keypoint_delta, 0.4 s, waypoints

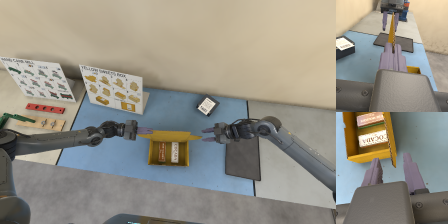R 199 718 142, -68 73 2, 6 3 100, 36. L -87 655 153, 100 0 -4, -4 4 -100, 2. Base. Camera 944, 0 93 36, 100 0 0

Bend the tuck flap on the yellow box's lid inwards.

R500500500 L498507469501508507500495494
